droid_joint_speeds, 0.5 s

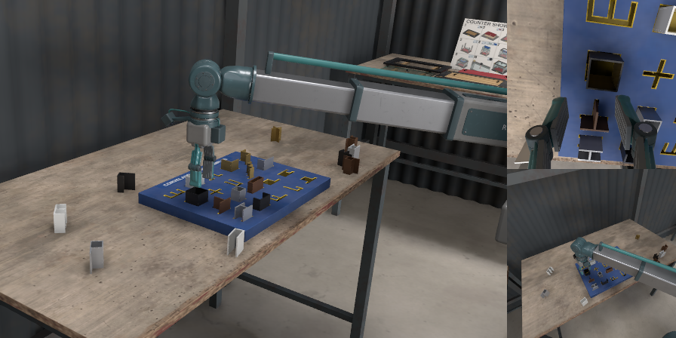R joints -34 95 197 197 0 -95 26, 751 479 949, 0 0 -100, 15 -99 0, 47. Torso joints 608. Base. Camera -9 1518 1465, 48 -80 -36, -84 -54 6

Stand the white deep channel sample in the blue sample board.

[-0.19, 0.01, -0.035, -0.035, -0.01, 0.00, -1.59, 0.64, 0.000, 0.000, 0.000, 0.000]
